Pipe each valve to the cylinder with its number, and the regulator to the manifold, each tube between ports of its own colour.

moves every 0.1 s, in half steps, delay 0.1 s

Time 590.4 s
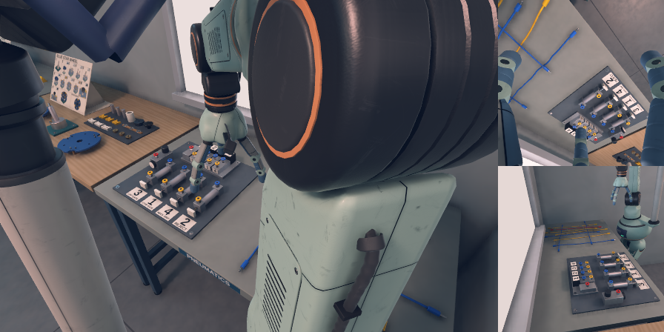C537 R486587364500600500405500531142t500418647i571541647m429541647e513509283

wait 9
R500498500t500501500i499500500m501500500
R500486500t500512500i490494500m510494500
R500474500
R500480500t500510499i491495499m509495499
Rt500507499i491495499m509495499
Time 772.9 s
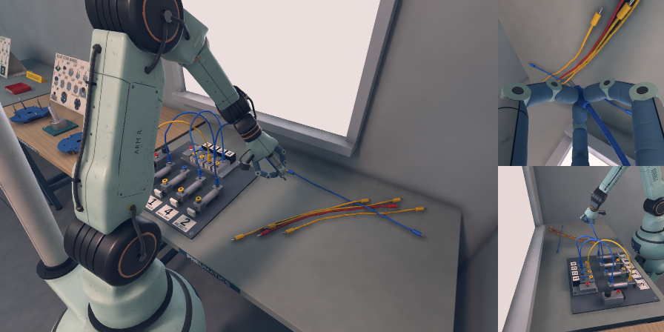C537 R520622408555583488471532590010t500488630i511505631m487506632e458511359

R452440551529520492500
R452440551530520495500
R449442554531520496500
R445444555531522496500i488498492m512497492
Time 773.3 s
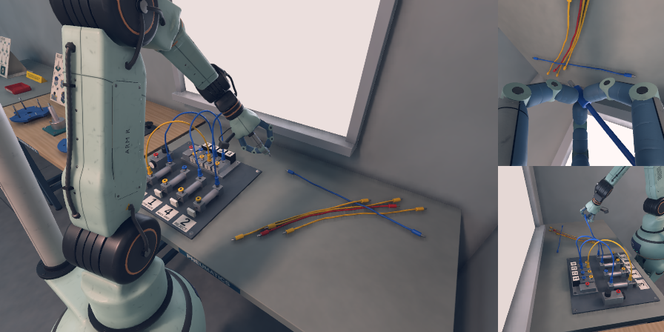C537 R510608419558581498487512598010t500488630i511505632m487506632e451507353

R442450558530522500500
R440454564531520502500
R437460567530520503500t500500501
R433466569530522503500
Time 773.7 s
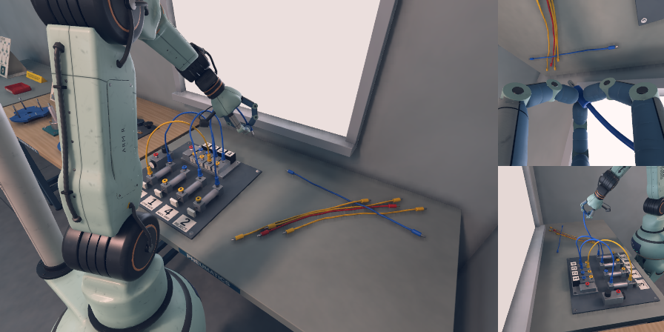C537 R497597432560580507504489599010t500488630i511505632m487506632e447507352

R432472573528524505500i487499492
R429478576527524506500
R429486576526524508500m513497492
R426492576527526509500
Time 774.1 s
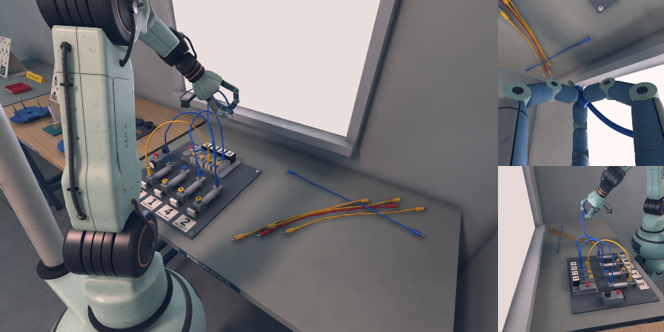C537 R482590448559580513522468592010t500487630i511505632m487506632e444509359

R427500574524526509500
R427504574524526509500
R430506574524528509500
R434508570523528511500m512498492
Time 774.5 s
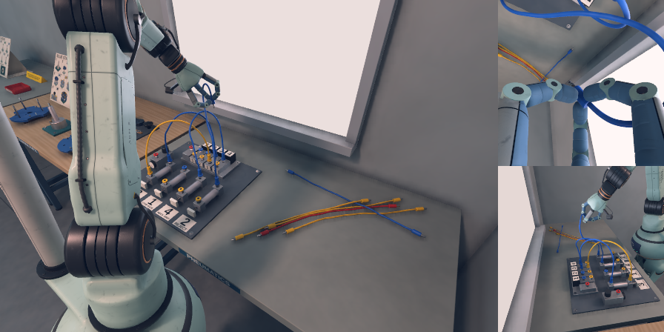C537 R465590465556581516543454578010t500487630i511505632m488506632e439515372

R436508569523526511500
R437508567524526509500
R437510564523526511500i487500492
R440516561523526511500
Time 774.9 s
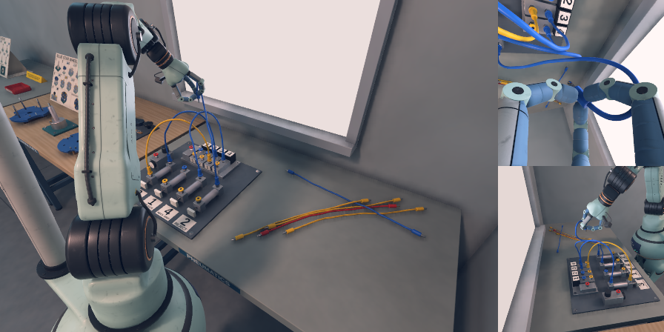C537 R450591480554582518561447558010t500487630i511505632m488506632e433524385

R445524561523528511500
R448532558520530511500
R459548549516530509500
R474566539514532508500
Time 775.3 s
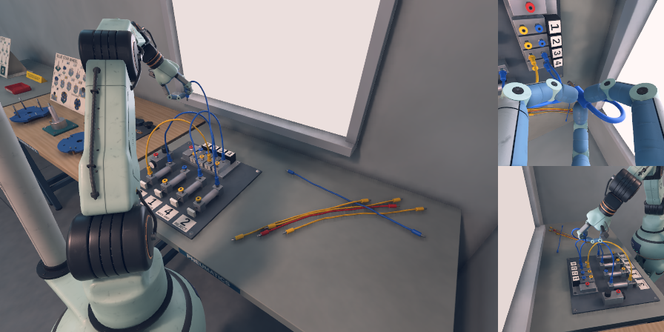C537 R438596494551583520576445534010t500487630i511506632m487507632e426538397

R495576520509534505500
R513578501504536504500
R525570488500536503500
R533568479499536501500t500499500
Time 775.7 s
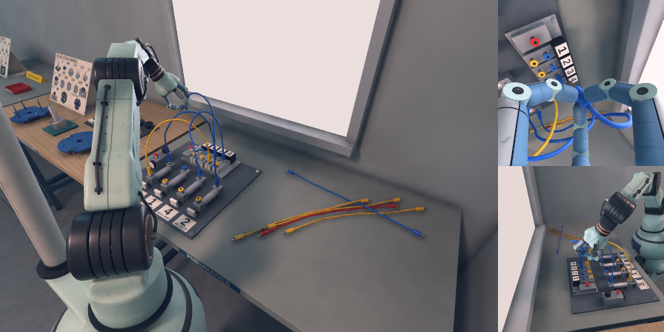C537 R436612498552585512584447509010t500487631i511506632m487507632e423553406

R536566476499536499500
R535562475499536499500
R533558476499534499500
R530554479499532499500
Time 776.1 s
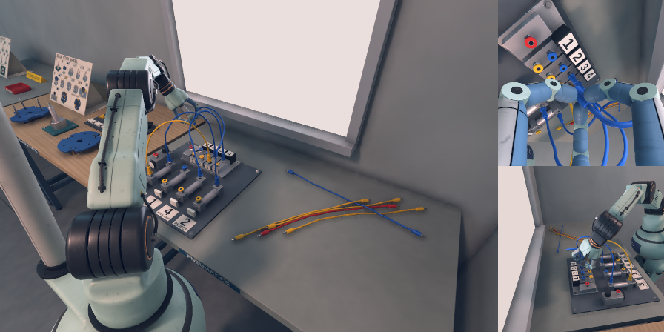C537 R443626493553585496584447486011t500486630i511506631m487507631e426561411

R525544482500526497500
R522538485500522497500
R519536485497518497500
R521538484497514497500
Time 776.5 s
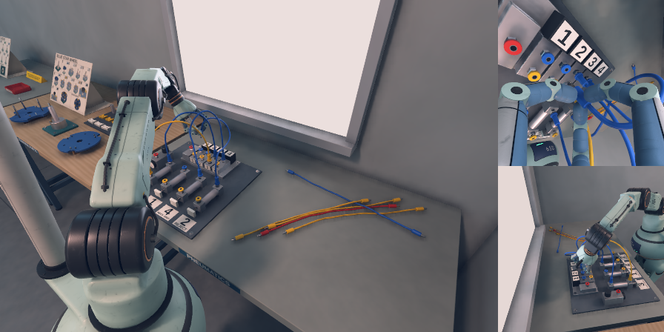C537 R449636489552584484578446469011t500486630i511506631m487507631e429568414

R522536485494510497500
R522534485493506499500m513498493
R514522491
hold
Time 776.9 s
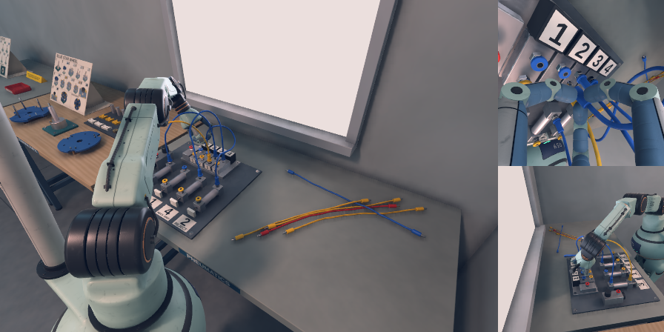C537 R454645485552582477574443465011t500486630i511506631m487507631e431574415

Ri488498492
hold
hold
R503508497
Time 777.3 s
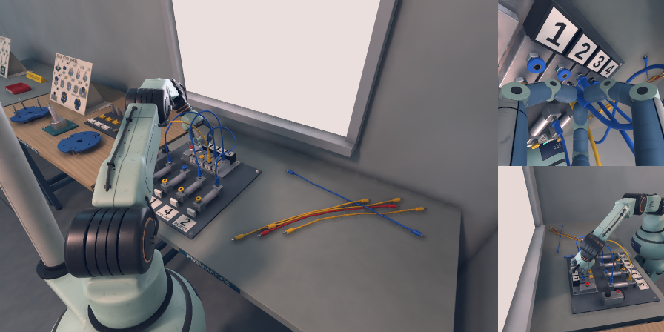C537 R454645484552582476574443465011t500486631i511506631m487507631e431573415

R504516493
R503514494
hold
hold
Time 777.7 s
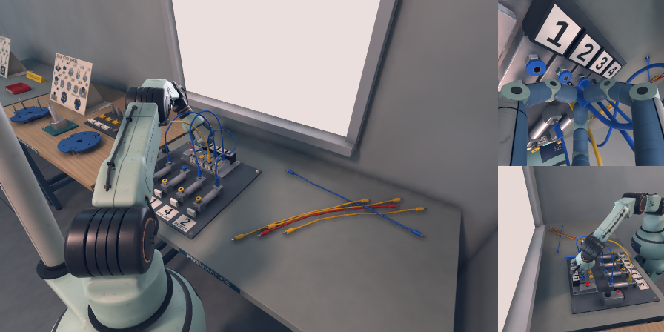C537 R455648483552582476574443465011t500486631i511506631m487507631e432573415

R500502503
R502506504t500502500i485497490m516497490
R503510500t500502499i484497489m516497489
R503510494
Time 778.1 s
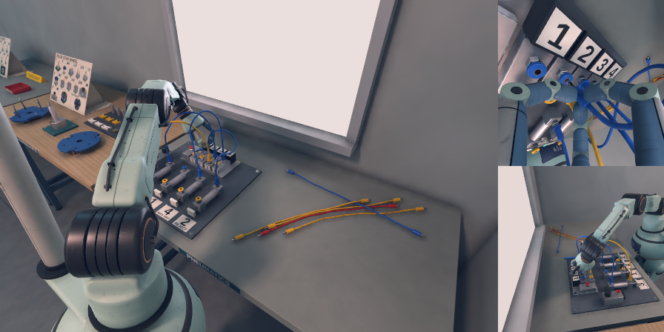C537 R455649484552582476574443465011t500486631i511506631m487507631e432574416

R503506494t500502499i485498490m515497491
R501504499
R500506500
R500508500m515497490
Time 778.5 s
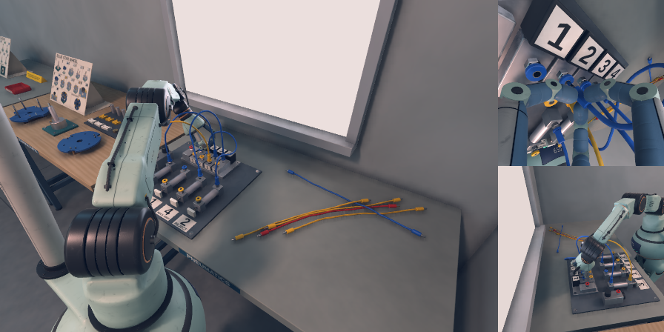C537 R455650483552582477574443465010t500487630i511506631m488507632e432573415

R497506500503500508500
R496502502508500515500
R494502500508500518500
R493502502506500517500t500500501
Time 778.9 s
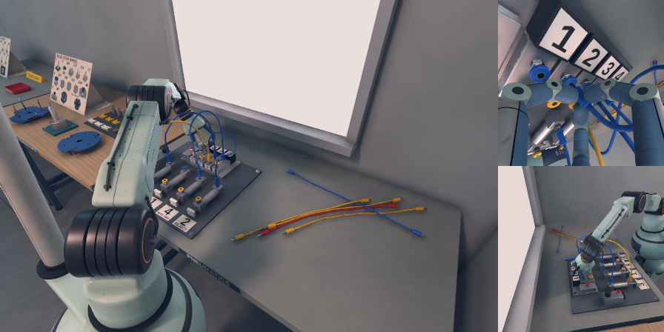C537 R455651483547586479577448464010t500488630i511506631m488507631e433570415

R494504503505500510500t500503497i488493491m512493491
R497508500502500504500
R497510500m512494492
R499508501
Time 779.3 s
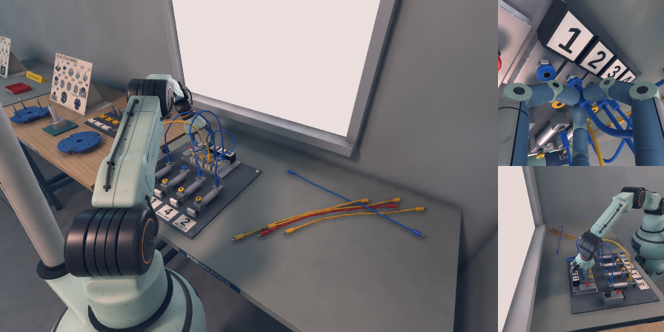C537 R454651484540590481581456462009t500489629i512505631m488505631e435567414

R500508500t500502499
R500506500
hold
hold
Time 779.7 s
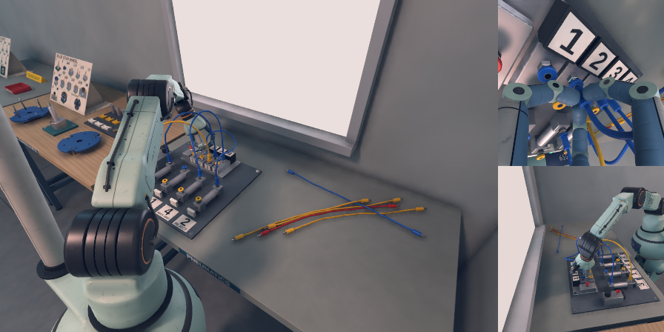C537 R453652484540590482581456462008t500489628i512504631m488505631e435567414

Rt500501500i493498496m507498496
Rt500501500i499500500m501500500
Rt500498500i502501500m498501500
Rt500495500i503502500m497502500
Rt500496500
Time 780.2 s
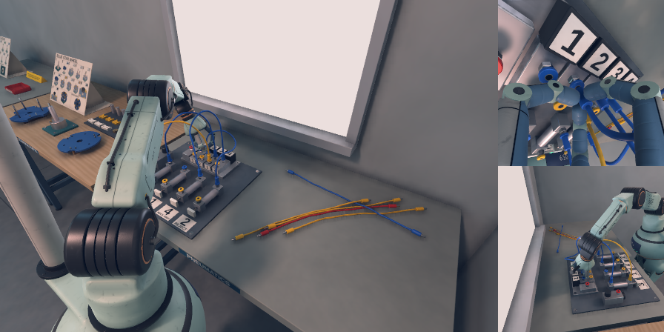C537 R453653484540590481581456462011t500489628i514505631m486506631e435567414

hold
Rt500498502i502502501m499501501
Rt500497503i502503501m499502501
R503488497502500504500t500502504i496500501m503500502
R507464493506500511500i496499501
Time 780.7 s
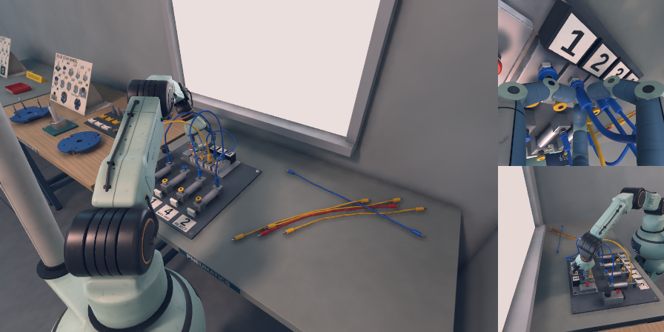C537 R453653484540590481581456462018t500484630i516508632m484508631e435567414

R508460491506500511500m504498501
R505480494t500499500i495498500m505498500
Ri495498500m505497500
Rt500499500i495498500m505497500
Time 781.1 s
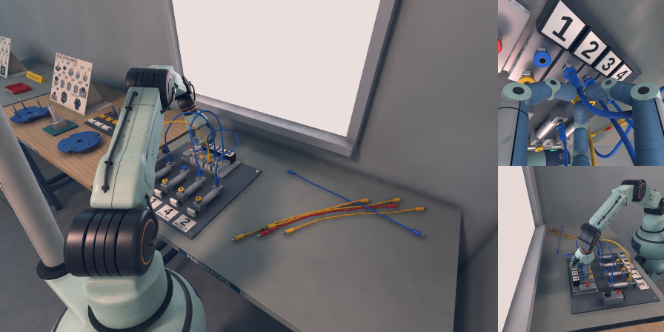C537 R455647482535593484584462461011t500486633i512506633m488507633e438559411

Ri495497499m505497499
Ri495497499m505497499
R499502501i495497500m505497499
R496504504i499500500m506498499
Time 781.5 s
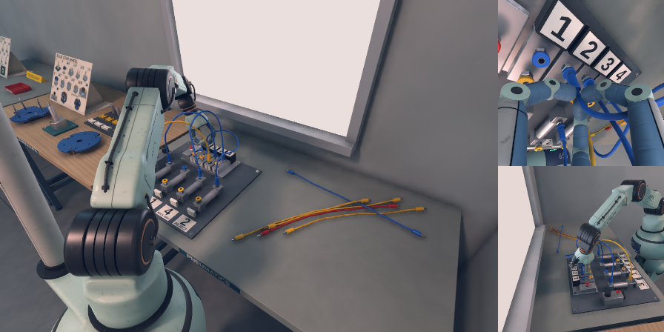C537 R455647483535592484584462461005t500485633i508504633m492503633e438559411

R496508504t500503499i496499497m505499497
R500514503t500505500i498500499m503500499
R500516503t500505500i498500499m502500499
R500518500t500505500
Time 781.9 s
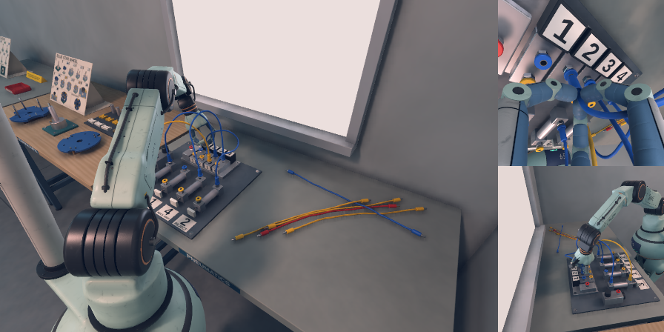C537 R454647483535592484584462461004t500487632i508504633m493503633e438561411

R500522500t500505500i499499499m501499499
R503522500t500503498i495496496m506496496
R503522500t500505496i490493493m510493493
R504526498t500507494i486491490m514490489
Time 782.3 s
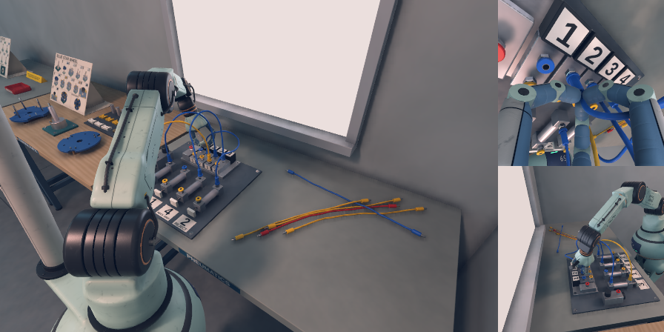C537 R454649483534593485584462461003t500491632i508506632m493506632e437561412

R504526498i487491491
Rt500507496m513491491
hold
hold
R503510500t500505498i489492494m511492493
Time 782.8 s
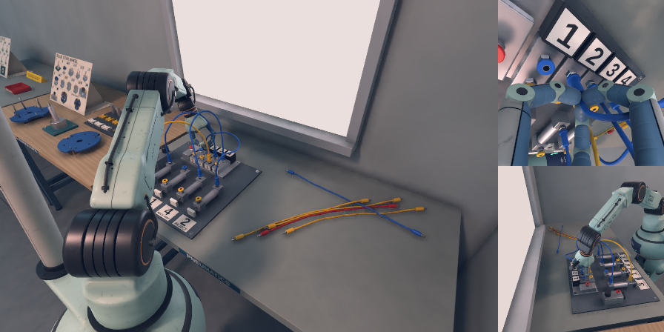C537 R454649483534593485584463461002t500491630i508506630m494505631e437562412

R499496501t500498500i498498498m501498498
R486484506503498500500t500489502i508504501m490504501
R472472515508494500500t500487502i512506502m487507502
R461450524513492501500t500489502i512506502m487506501
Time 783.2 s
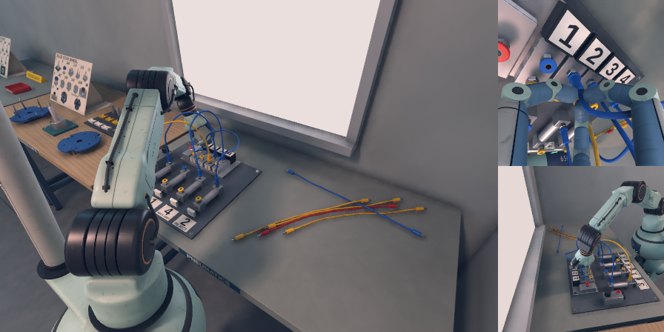C537 R452647484534593487585463461013t500484632i512508631m489507632e437561411

R460436528514494502500i507503501m493504501
R464420532517494502500t500499500i502501500
R467412535520494502500
R467408535520496502500
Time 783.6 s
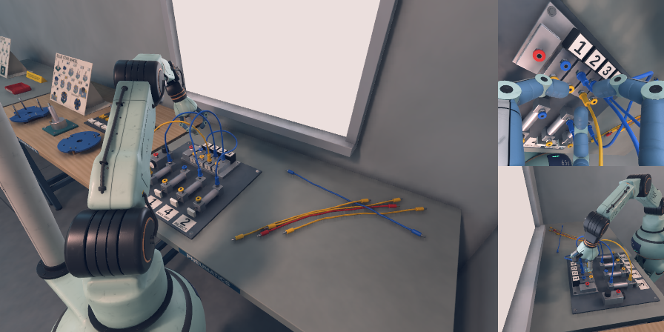C537 R444632491533594500587469462031t500477633i520512633m480512633e433554408

R467406535520496502500m501500500
R471404528519490504500
R478402512514482505500
R491410480504474507500
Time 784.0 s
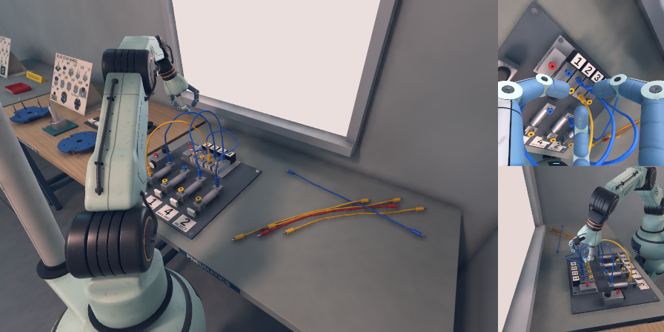C537 R437610498530594515590477464030t500477633i520512633m480512633e431547404

R506422450496468507500
R520444423489468506500
R532468407482470505500
R538488404479472505500
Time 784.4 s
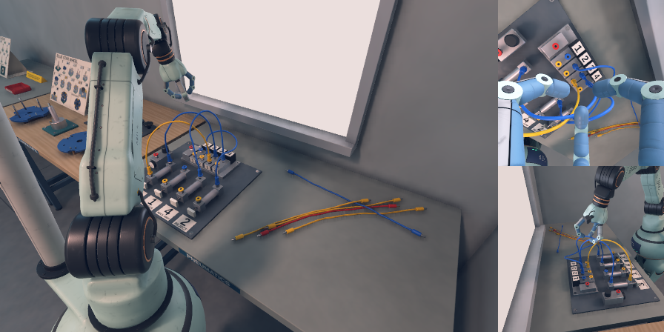C537 R439596486522596517597480486030t500477633i520512633m480512633e435530391

R538498404480474506500
R541500401482474508500
R541500401482476508500
R541500401485478508500
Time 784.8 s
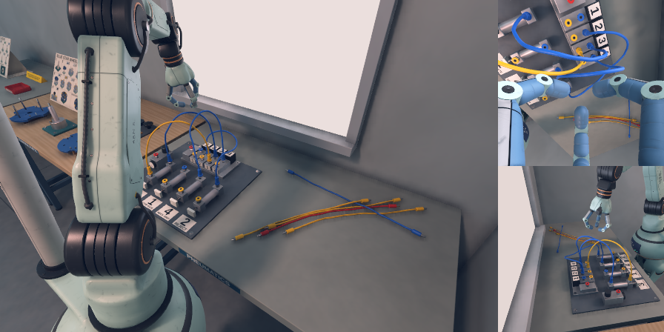C537 R447594464515598509598484509030t500477633i520512633m480512633e441517375

R542502400486478509500
R541504401489480509500
R542508402490482510500
R545516402489484512500
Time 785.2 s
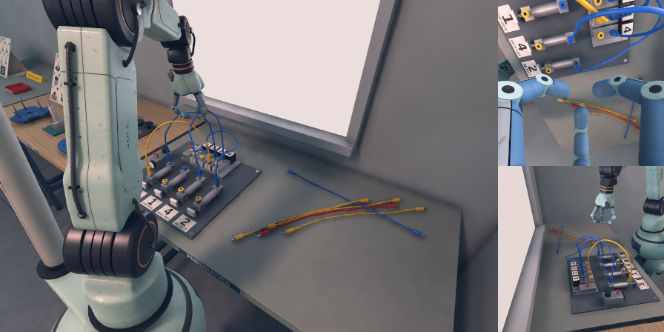C537 R456595442508600503596492526030t500477633i520512633m480512633e445509360

R545526408489488512500
R547538415489490512500
R546548419486490512500
R547560426486492515500
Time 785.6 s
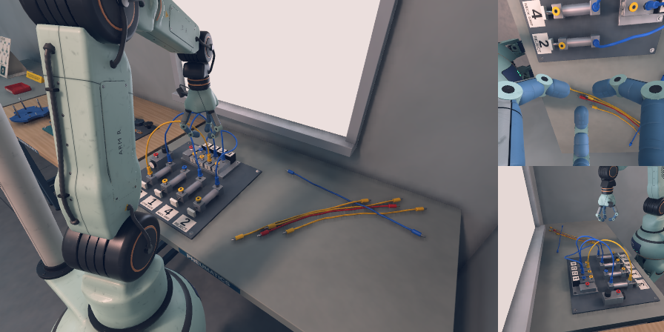C537 R466602422498600496593503535030t500477633i520512633m480512633e447505348

R547568435486494517500
R545576443486494517500
R545584449486494520500
R544586453488494522500
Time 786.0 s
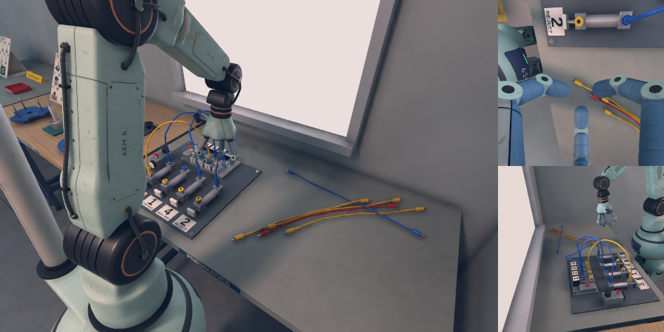C537 R475617408485598486590519539030t500477633i520512633m480512633e452507351

R542588455491496522500
R541588456495498523500
R541588456498498523500
R541586456499498521500
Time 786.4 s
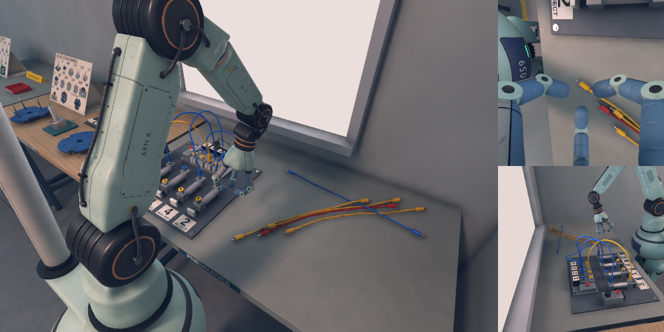C537 R484637398468593480584537540030t500477633i520512633m480512633e466514362

R540582458501500520500
R534570464499504516500
R529558472496508510500
R523552475495510506500
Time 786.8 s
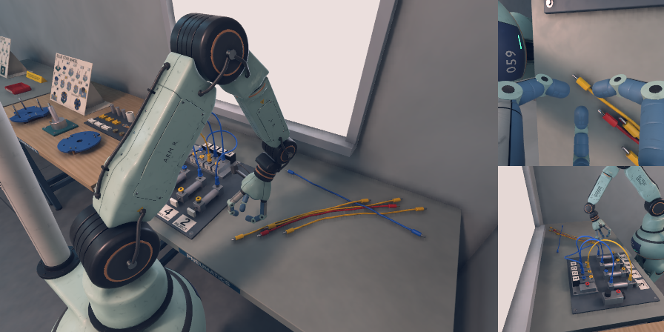C537 R492653389455587480578549538030t500477633i520512633m480512633e482526369

R521546478495508506500
R514528485497506503500
R504508496499502499500
hold
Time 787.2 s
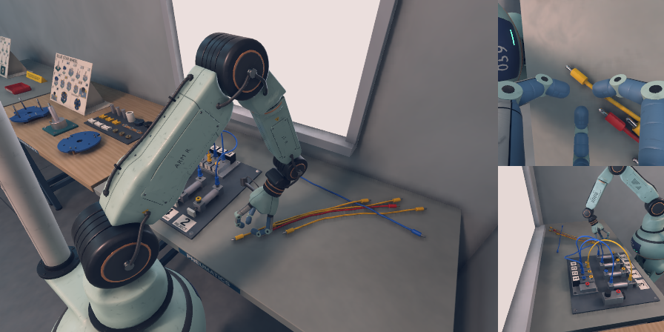C537 R496661386451585480578553532030t500477633i520512633m480512633e491534371

hold
R479516494500498500500
R461534486500496500500
R466540487
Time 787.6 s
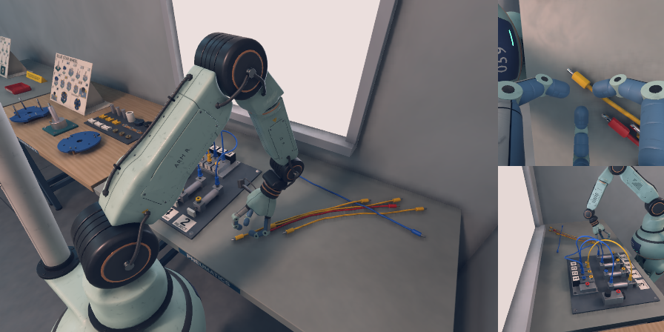C537 R493664385451585479578553533030t500477633i520512633m480512633e491534371

R484536493t500505500i495497500m504497500
R494526497
R499514499t500504500i495497500m505497500
R500510500t500504500i496499500m504499500
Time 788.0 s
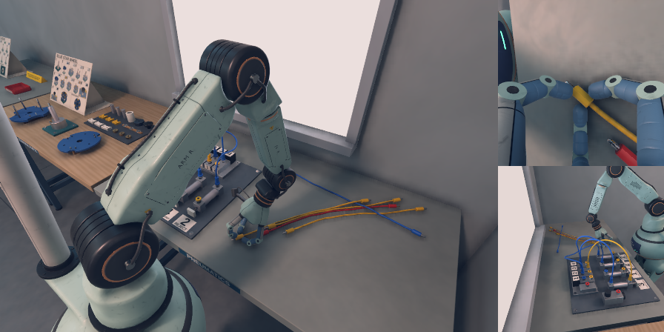C537 R489670383452585479578553534020t500481633i516508632m484508632e492537374

R499510499t500499500i495499501m504499501
R497510500m504500501
Ri495500501m505500501
Rt500501499i498502499m502502499
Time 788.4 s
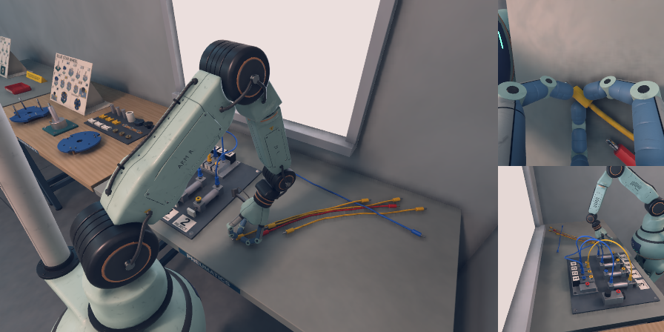C537 R490670383452585479578552534015t500481633i513504632m486504632e492537374

R497508497t500505498i495501497m506501497
R497502497t500508496i491498494m509499494
R499494499t500509496i490497494m510498494
R499484499t500507496m510496494
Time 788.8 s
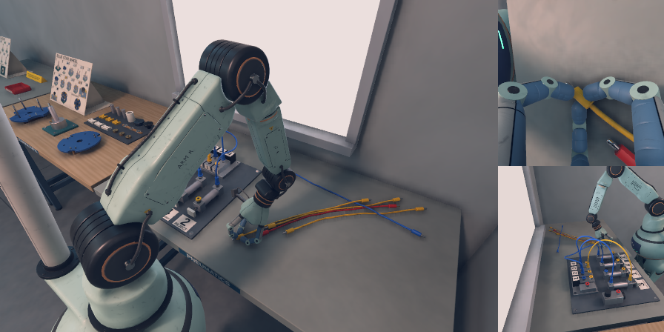C537 R489670383452585479578552534013t500483632i512505631m487505631e492537374

R500472500i490496494
R500462500
R500456500
R500472500
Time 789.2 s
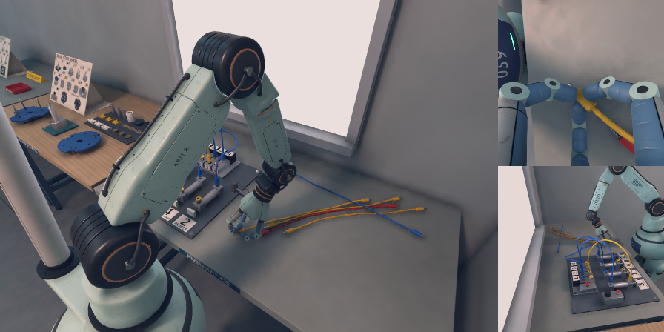C537 R489663383452585479578552534011t500486631i512504631m487504631e490533372

hold
hold
Rt500503499i489497493m511497493
hold
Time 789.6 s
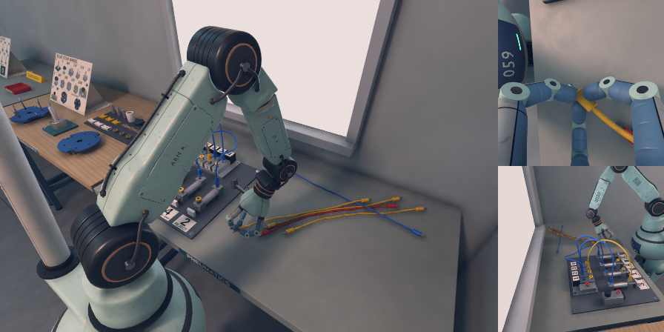C537 R489661383452585479578553534010t500486630i512504631m487504631e488531371

R500510500
R500530500
R500538500
R500530500
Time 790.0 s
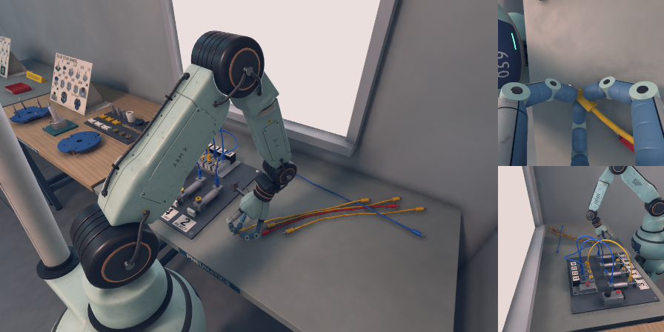C537 R489665383452585479578553534010t500486631i512504631m487504631e490533372

R500516500t500501499i494498497m506499497
Rt500500499i499500500m501500500
Rt500498500i502501500m498501500
Rt500496500i504502500m496502500
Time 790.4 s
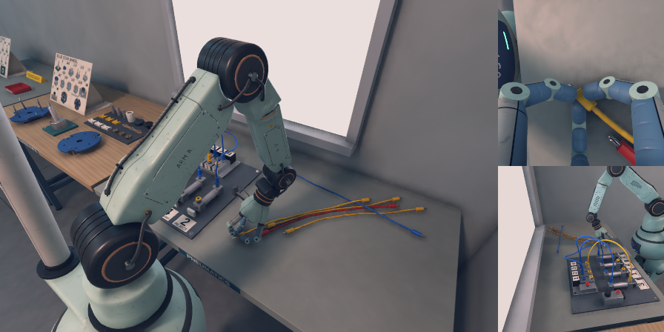C537 R489668383452585479578553534011t500486631i513504632m487504632e491536374

Rt500492501i507505500m493505500
Ri506506500m494506500
Ri504505501m496505501
Rt500498501
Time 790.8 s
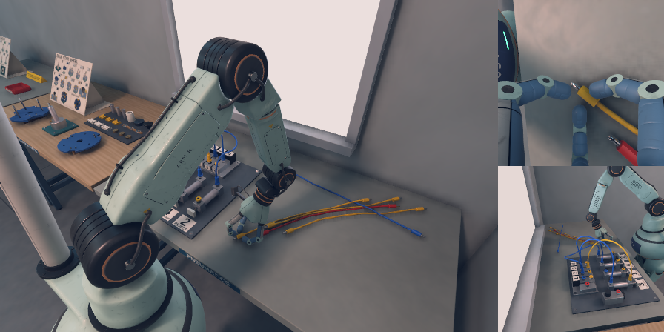C537 R489668383452585479578553534027t500478631i519509632m481510632e491536374

hold
hold
R500492500
R500478500
R514468505
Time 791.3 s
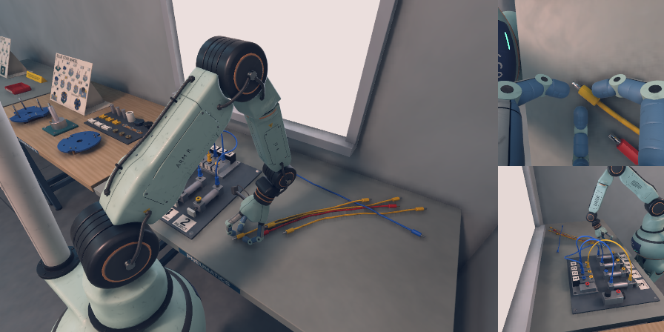C537 R489667383452585479578553534030t500477632i520511633m480511633e491535373

R543468518
R547476520
R526490511
hold
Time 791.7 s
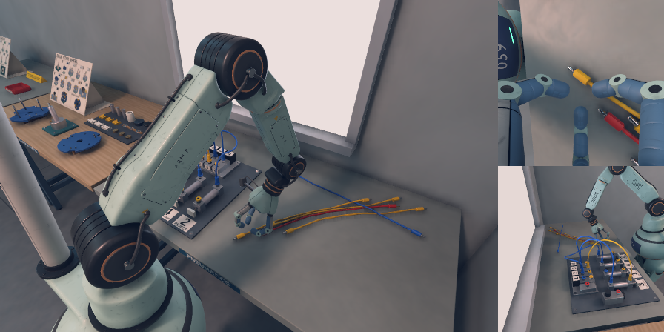C537 R496661386452585479578553534030t500477632i520511633m480511633e491534371

hold
hold
hold
R477518495500492500500
R459536489500486500500
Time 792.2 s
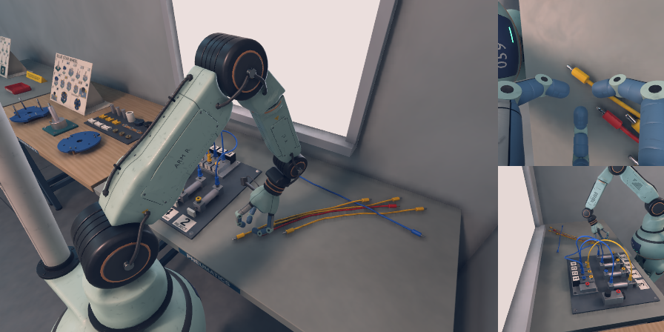C537 R497661386452585479578553534030t500477632i520511633m480511633e491534371

R467540491
R484536496t500506500i495498500m504498500
R494526497
R499514499t500505500i495498500m505498500
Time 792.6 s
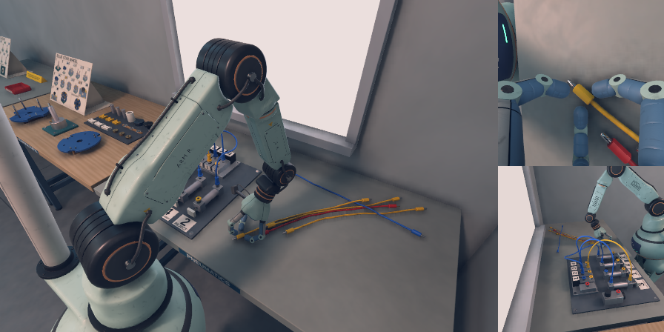C537 R490669385453585476576553539028t500478632i519511633m480511633e491537375

R499510499t500503500i496499500m504499500
R499512499t500498501i496499501m504499501
Rt500498501i496499501m504499501
Ri496499501m504500501
